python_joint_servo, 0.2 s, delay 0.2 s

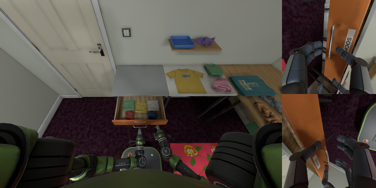R joints -45 -42 111 -90 -36 -70, 313 -132 745, 52 14 -84, -85 -1 -53, 40, tips 0 -29 145, 12 28 146, -12 28 146. L joints -86 -17 79 -96 -90 -62, 318 12 727, 82 1 -57, 57 1 82, 35, tips 0 27 145, 12 -26 146, -12 -26 146. Torso joints 617. Base. Head 0 55. Camera 102 -1 1613, 57 0 -82, 0 -100 0
right.servo_j([-0.788, -0.740, 1.932, -1.566, -0.627, -1.225])
right.gripper.move(0.040)
right.move_thumb(0.000, -0.029, 0.145)
right.move_index(0.012, 0.028, 0.146)
right.move_middle(-0.012, 0.028, 0.146)
left.servo_j([-1.505, -0.294, 1.383, -1.671, -1.567, -1.088])
left.gripper.move(0.035)
left.move_thumb(0.000, 0.027, 0.145)
left.move_index(0.012, -0.026, 0.146)
left.move_middle(-0.012, -0.026, 0.146)
torso.move(0.617)
base.move(0.000, 0.000, 0.000)
head.move(-0.001, 0.959)

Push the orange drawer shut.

right.servo_j([-0.788, -0.740, 1.931, -1.566, -0.627, -1.224])
left.servo_j([-1.374, -0.256, 1.308, -1.738, -1.457, -1.036])
left.gripper.move(0.036)
